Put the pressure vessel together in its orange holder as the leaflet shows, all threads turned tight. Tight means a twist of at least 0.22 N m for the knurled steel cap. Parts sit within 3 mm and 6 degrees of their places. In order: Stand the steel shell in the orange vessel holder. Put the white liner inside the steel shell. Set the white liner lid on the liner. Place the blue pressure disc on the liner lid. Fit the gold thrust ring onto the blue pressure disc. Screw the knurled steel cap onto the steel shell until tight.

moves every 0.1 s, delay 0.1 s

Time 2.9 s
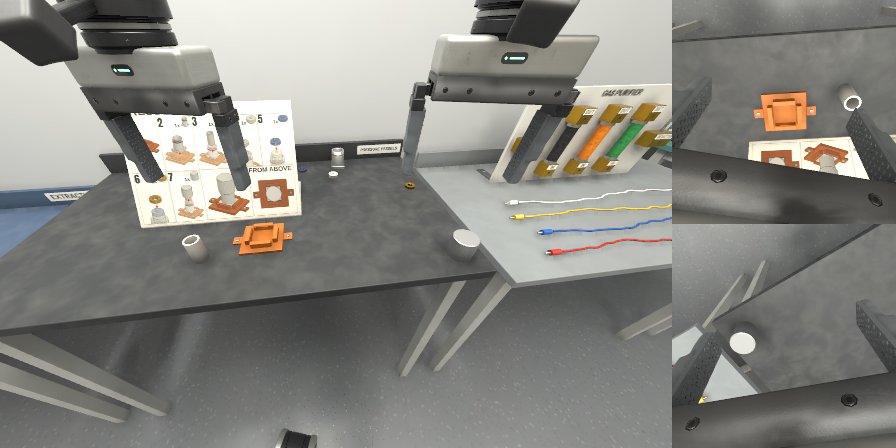C540 R537537316500600500401500516110e595495274 L458539315500600500401500516110e395497282

hold
B504500498
B515500493
B530500487
B544499482
B554499478
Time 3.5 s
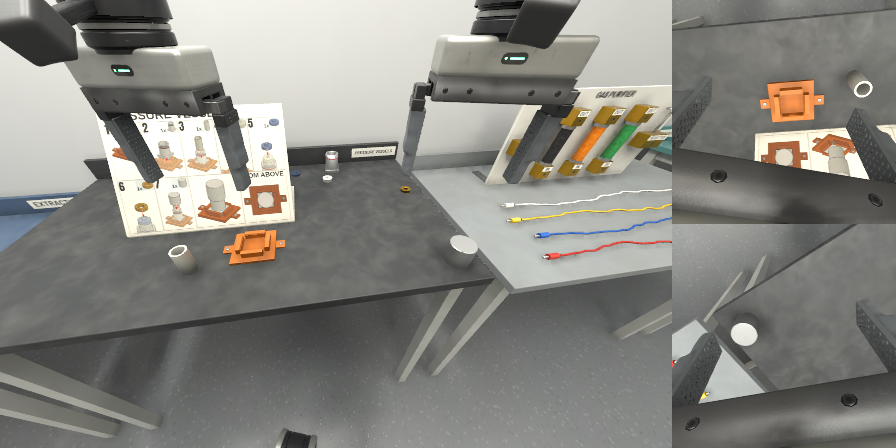C540 R537537316500600500401500516110e594496273 L458539315500600500401500516110e394497279

B558499475
B558499475
B554499477
B546499480
B534499485
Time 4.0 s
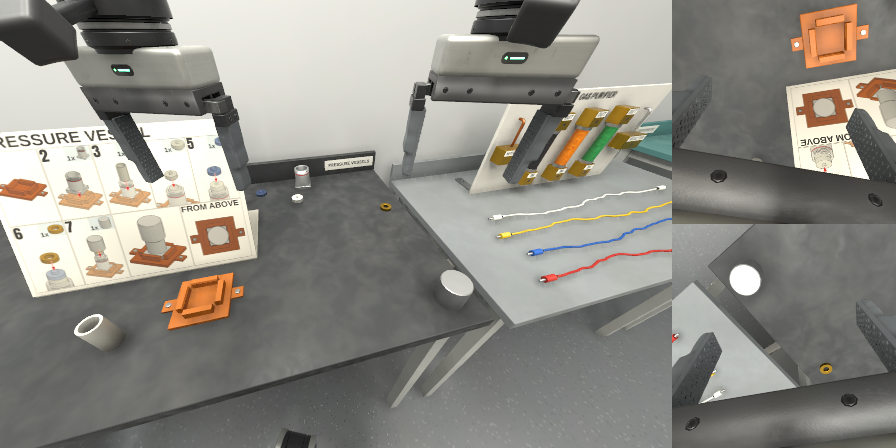C540 R537537316500600500401500516110e594495272 L458539315500600500401500516110e394497278

B520499491
B506500498
B499500506
B498500514
B499500521
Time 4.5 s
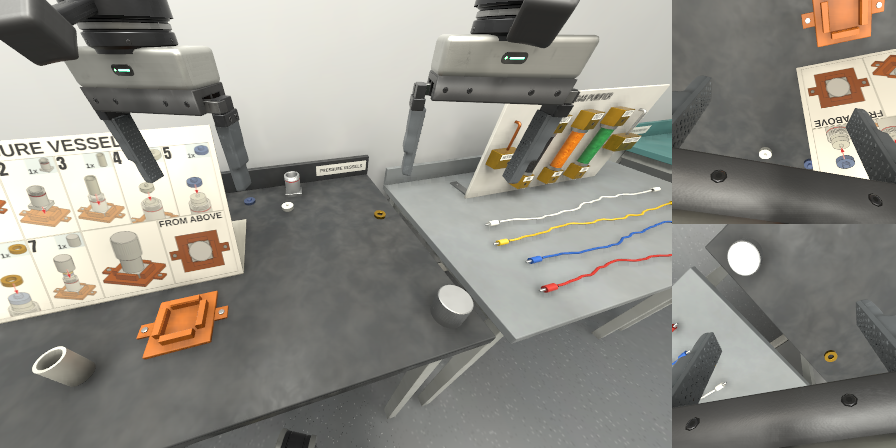C540 R537537316500600500401500516110e595496274 L458539315500600500401500516110e395497283

B500500528
R499500500 B501500536
L499500500 B501500543
L499500500 B501500549
B500500555
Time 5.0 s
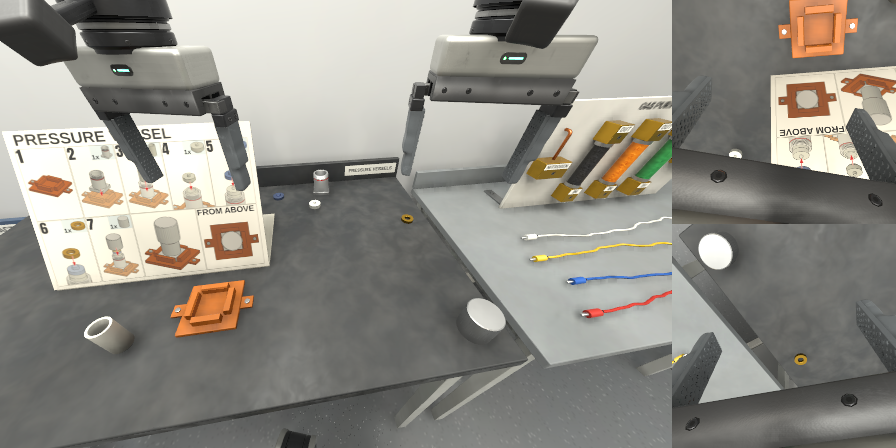C540 R537537316500600500401500516110e596495273 L458539315500600500401500516110e396497283

B500500561
B500500566
B500500570
R499500500 B500500574
B500500577
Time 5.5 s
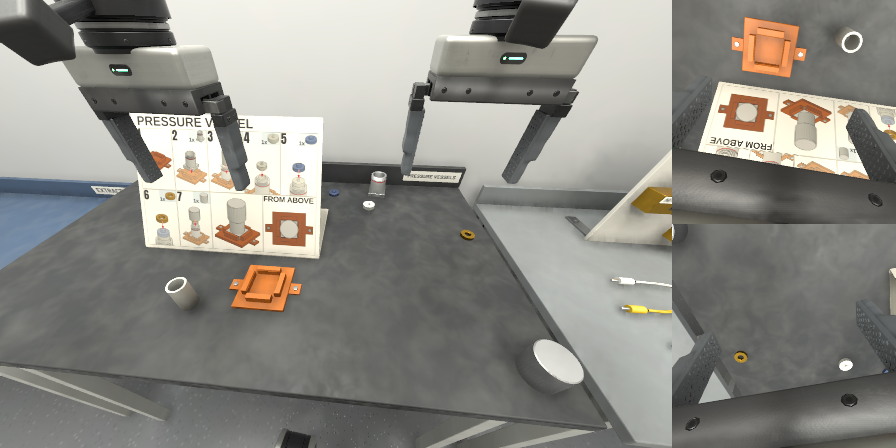C540 R537537316500600500401500516110e596495272 L457539315500600500401500516110e396497284

L499500500 B500500580
B500500582
B500500582
B500500582
B500500582
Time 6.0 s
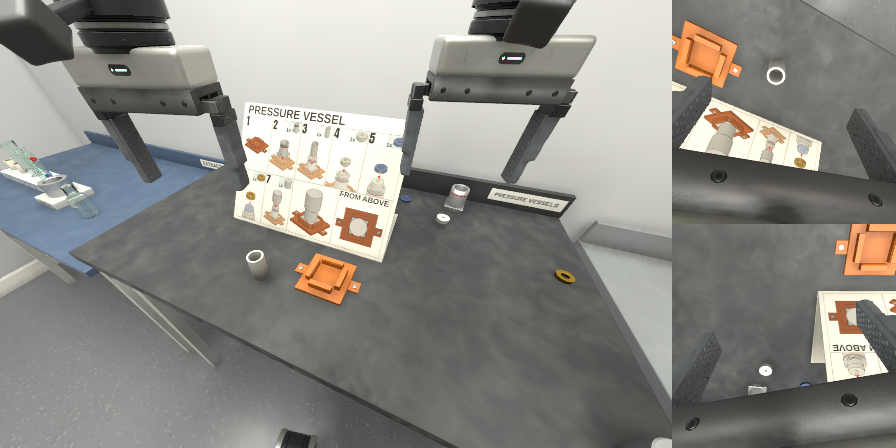C540 R537537316500600500401500516110e596495272 L457539315500600500401500516110e396497285

B500500582
B500500580
B500500577
B500500573
B500500569
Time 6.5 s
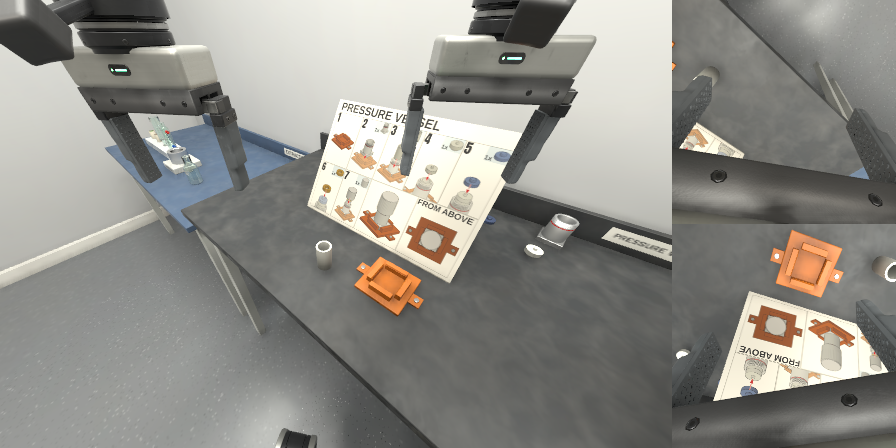C540 R537537316500600500401500516110e596495272 L457539315500600500401500516110e396497284

B500500564
B500500559
R501500500 L501500500 B500500554
B500500548
B500500541
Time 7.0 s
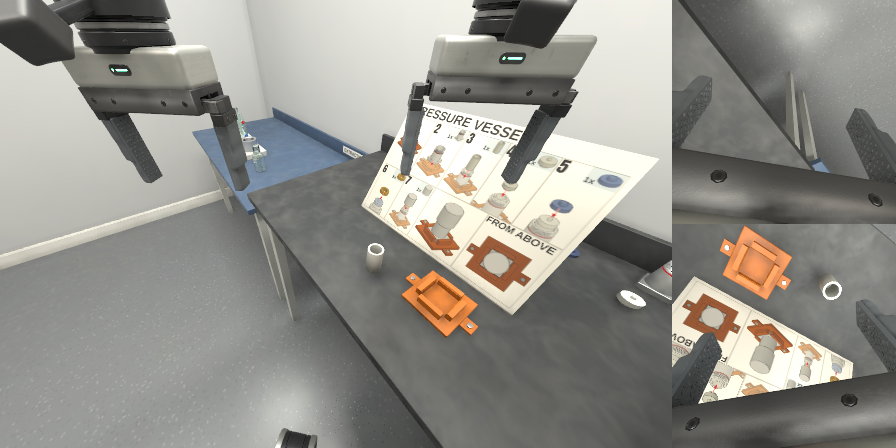C540 R537537316500600500401500516110e596495273 L457539315500600500401500516110e396497283

B500500534
B500500527
B500500519
R501500500 L501500500 B500500512
hold
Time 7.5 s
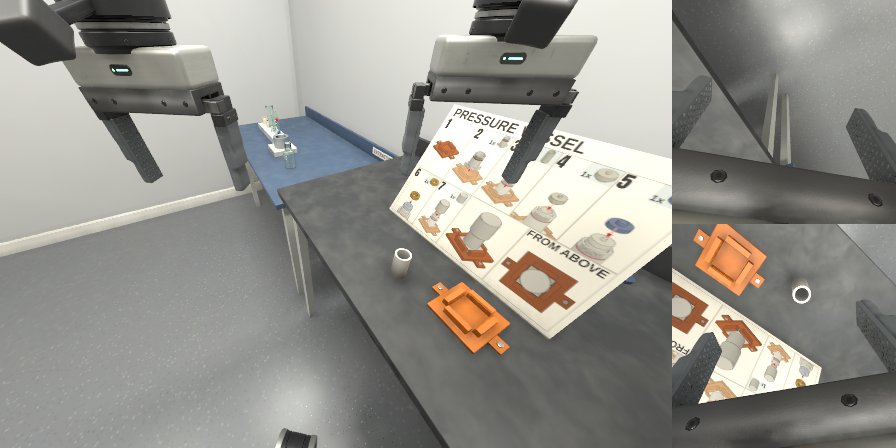C540 R537537316500600500401500516110e595496274 L458539315500600500401500516110e395497282

hold
R502500500500500500460 L499500501
R510497497500502500460 L496500506
R521493494500505500471 L492500512
R534489491500508500500 L487499520
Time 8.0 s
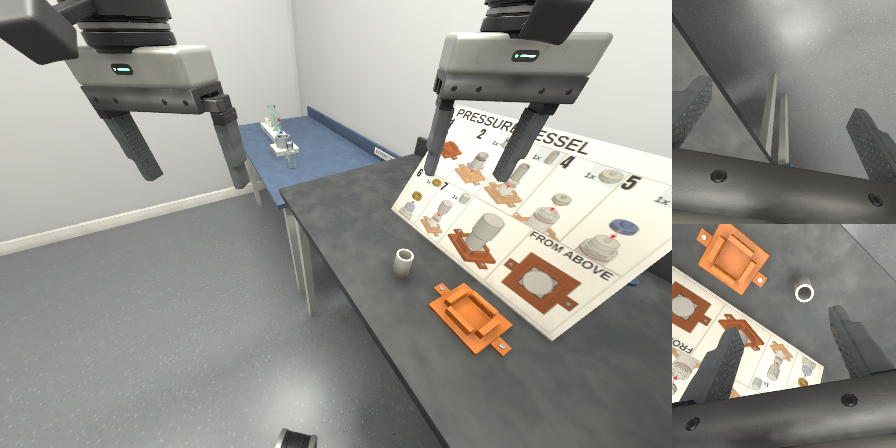C540 R540536315500600500402500518070e596496273 L457539317500600500401500516110e395497282

R544487489500510500500 L484499525
R549485488500510500500e527504471 L486500521
R550485488500510500500e524503470 L490501514
R550485487500511500500e520500468 L495500507
R550485487499511499500e516497466
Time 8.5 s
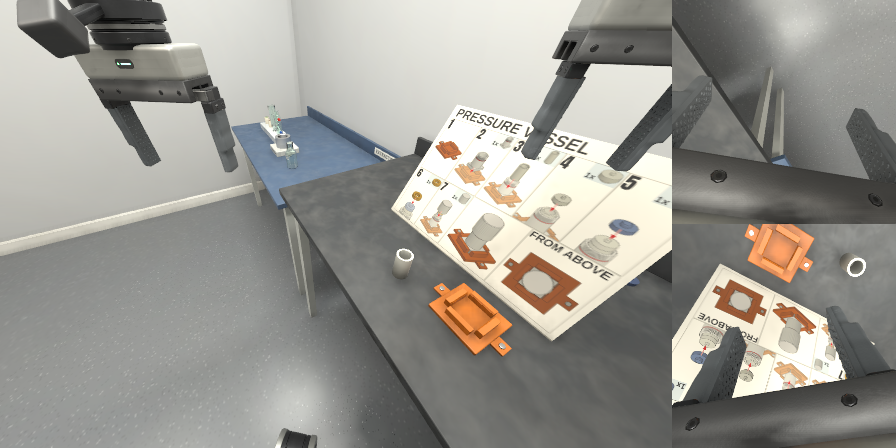C540 R565529309500600500407499536067e610498260 L450539327500600500401501516110e394500283

R550484487499511499500e513498469 L500500500
R550484488500511500500e513506476
R550486488500511500500e511506477
R551489488500511499500e506498474
R552493489500512499500e503494473
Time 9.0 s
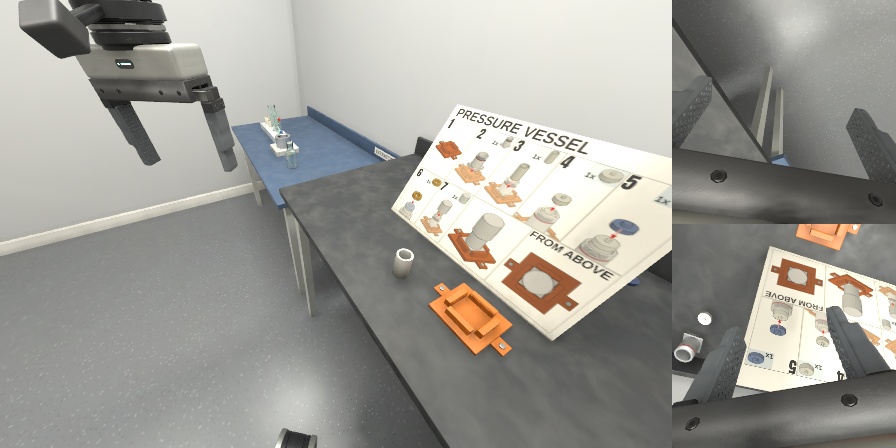C540 R592521302499600500416499555067e617499244 L450539327500600500401500516110e394500283

R552497491500512499500e502496477 L500500500
R553504493500512499500e504502484
R552510494500512499500e506508489
R551517496500512500500
R549522499500511500500
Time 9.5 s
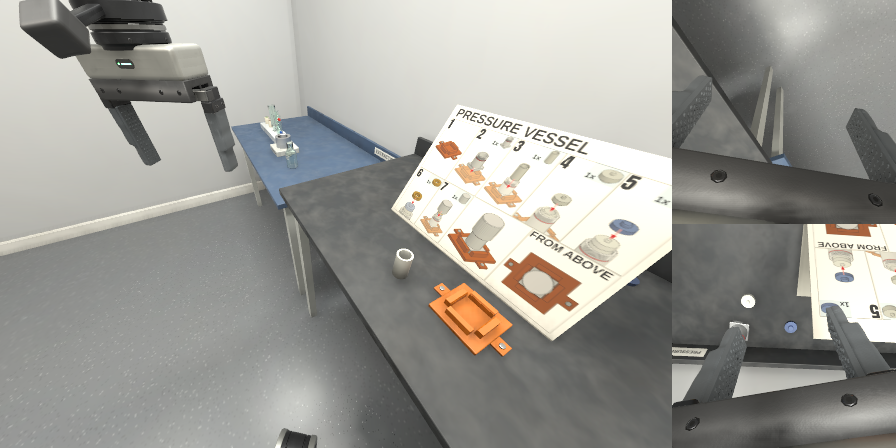C540 R621522297499600500431500572067e620499233 L450539327500600500401500516110e394500284

R547526500500511499500e511523503
R546528501500511499500e510523505
R546530501500511499500
R545530501500511499500
R544530501500511499500
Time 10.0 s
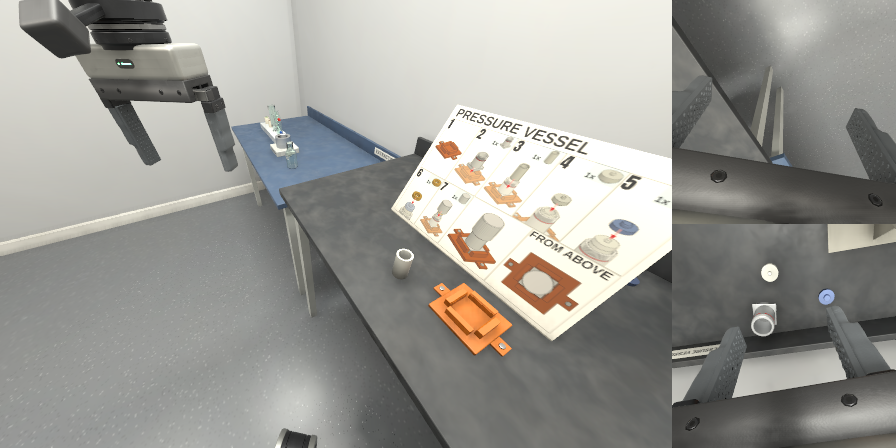C540 R647537297499600500448500585067e625510234 L450539327500600500401500516110e394500284

R543532501500511499500
R538535501500511499500
R533539501500511499500
R528542502501511499500e504519511
R522545502501511500500
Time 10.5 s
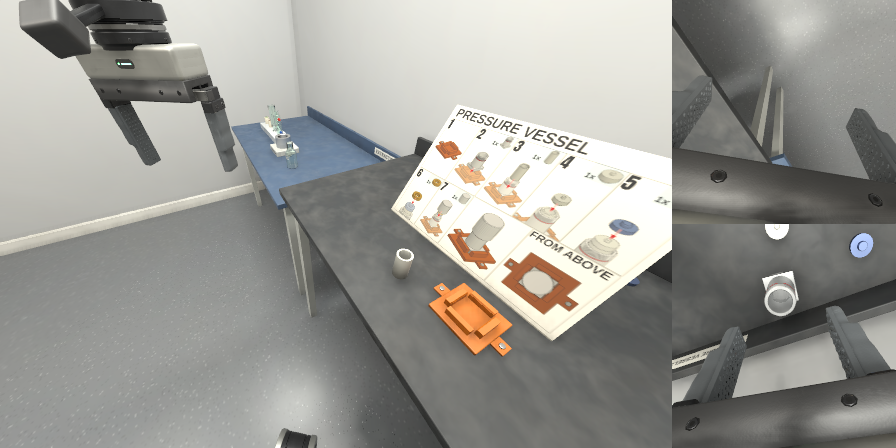C540 R668557297500600499467500594067e626515240 L450539327500600500401500516110e394500284

R516547501500510500500
R510545501500509499500
R505537501501507499500
R501526500501504500500
R500513500500502500500
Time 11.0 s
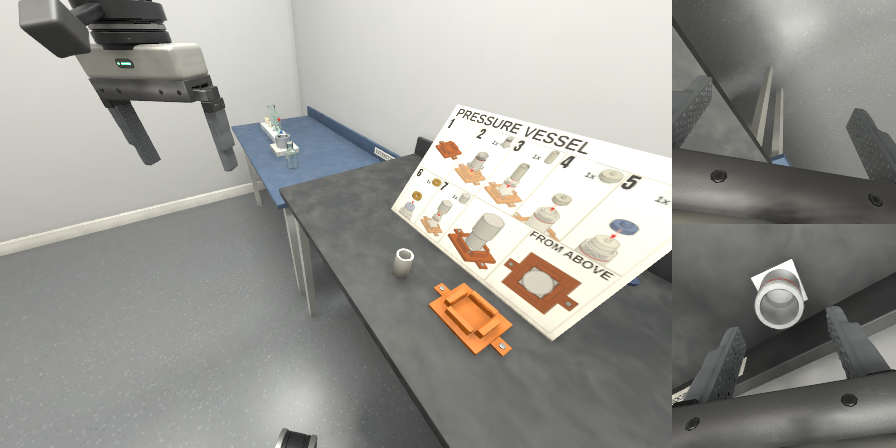C540 R674580297500600500483500599067e627525242 L450539327500600500401500516110e394500284

hold
hold
hold
R498511498
R497521496
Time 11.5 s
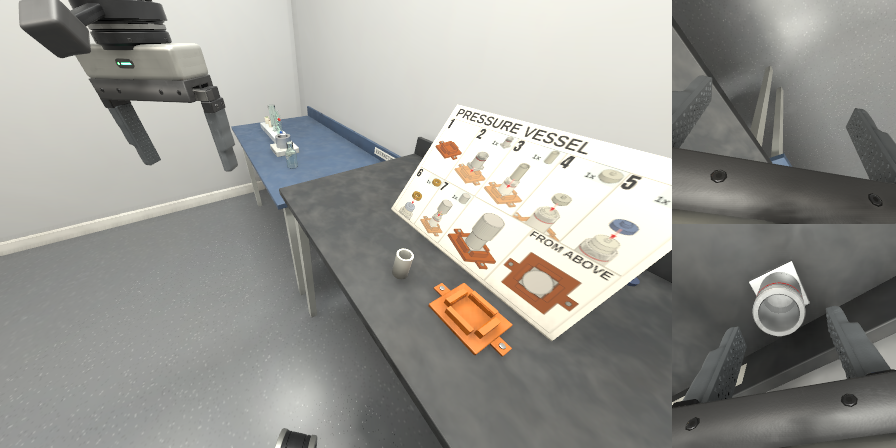C540 R674582298500600500484500599067e627526242 L450539327500600500401500516110e394500284

R499525496
R500522498
R500513500
hold
hold
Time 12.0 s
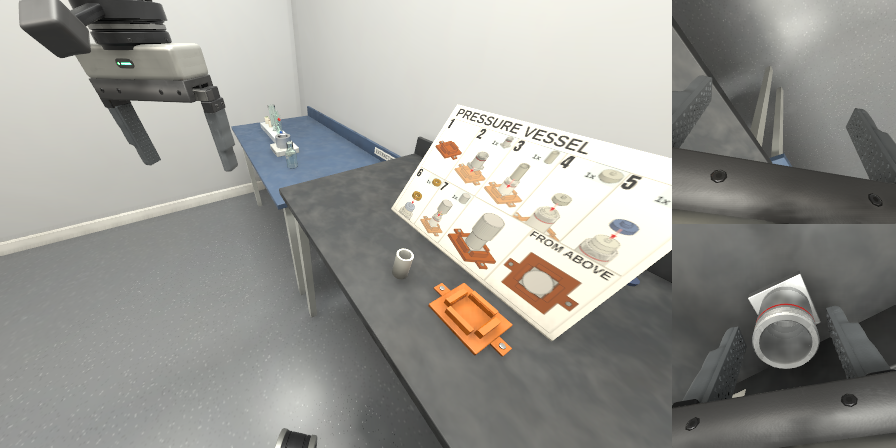C540 R673592296500600500484500599067e628529240 L450539327500600500401500516110e394500284

R499500500500500500460
R499500500500500500460
R500500500500500500460
R501500500500500500490
R501500500500500500490
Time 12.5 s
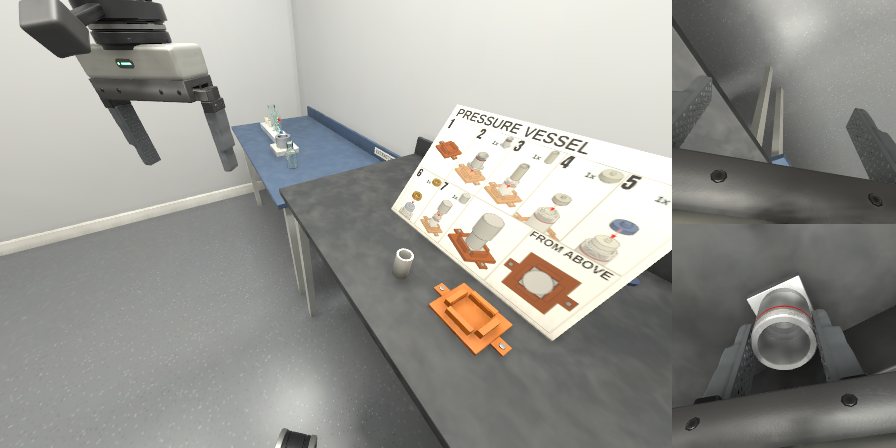C540 R673592296500600500484500599045e628529240 L450539327500600500401500516110e394500284

R500500500500500500490
hold
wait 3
R498489499
R494479498
R483469495501499500500
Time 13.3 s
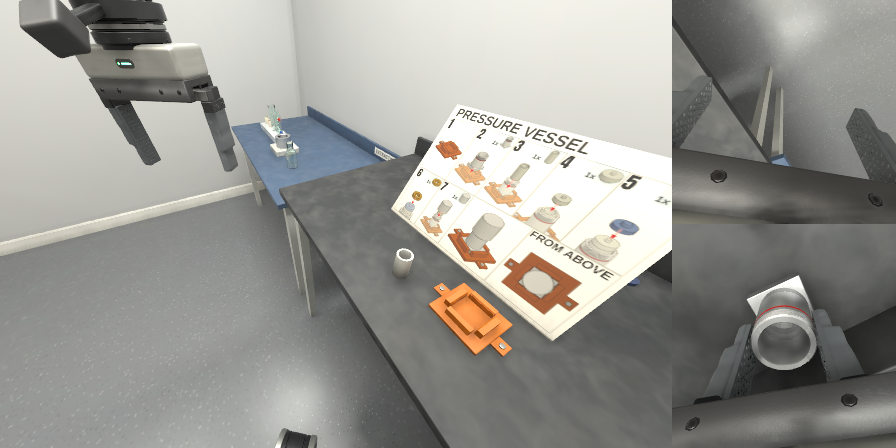C540 R673591296500600499484501599045e628529240 L450539327500600500401500516110e394500283

R470465489
R460472485501498500500
R454483483
R451492482500499501500
R450496482500498501500
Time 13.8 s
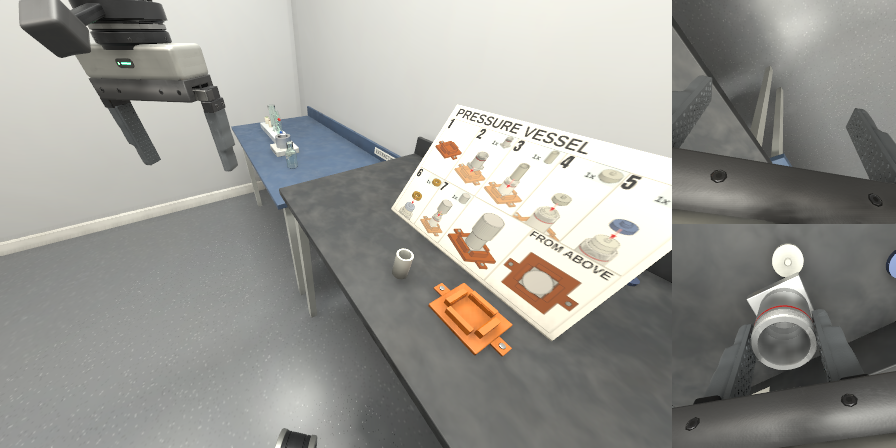C540 R656578290501600501481500598045e630532223 L450539327500600500401500516110e394500284

R449498482
R450498481
R450498481499499500500
R449499482499498501500
R448499485500498501500
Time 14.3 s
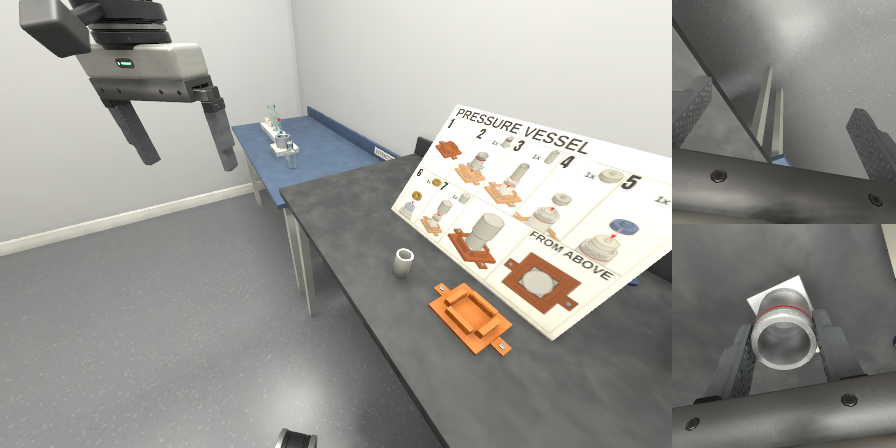C540 R629577280501600500479500598045e628542210 L450539327500600500401500516110e394500284

R448499488500498501500
R447498495
R447498502499498501500
R448499511
R450499519500498500500
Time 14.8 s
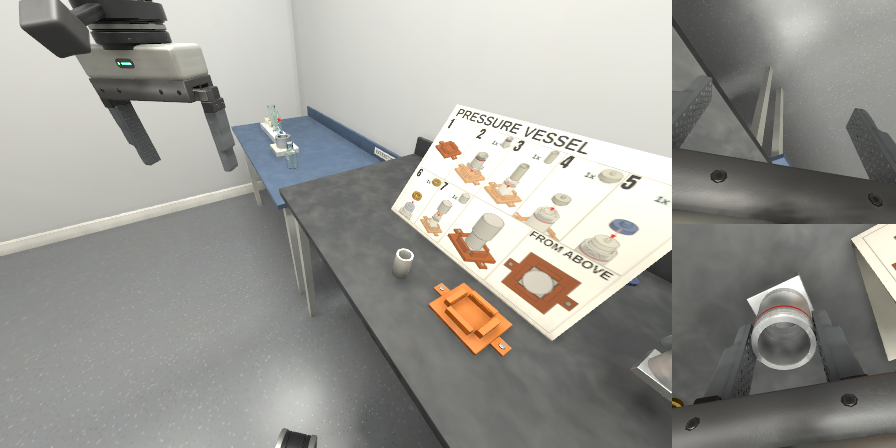C540 R601577276500600500476500597045e628540211 L450539327500600500401500516110e394500284

R453499526e502464550
R456498531500498501500e495461556
R460498534e489462556
R461500535500499501500e483468556
R463501534500499501500e480476552
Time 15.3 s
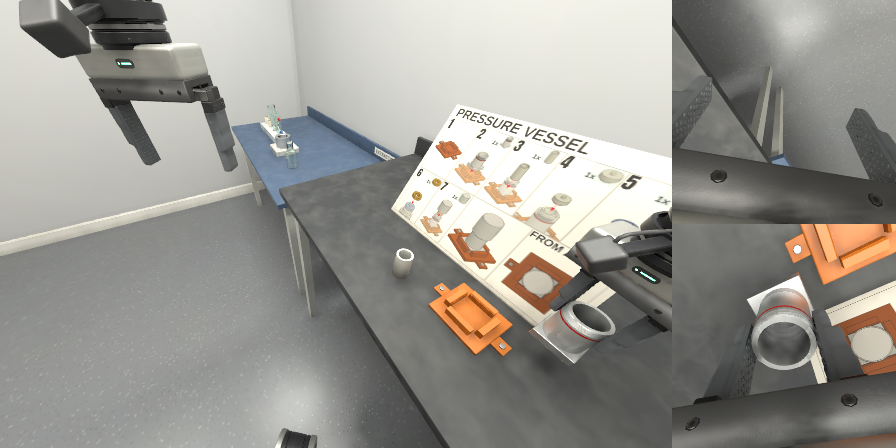C540 R577577289500600500473500596045e627522238 L450539327500600500401500516110e394500284

R466503531e478484547
R474506524500499500500e482490535
R482507517e487495524
R490504509e493499513
Re498500504
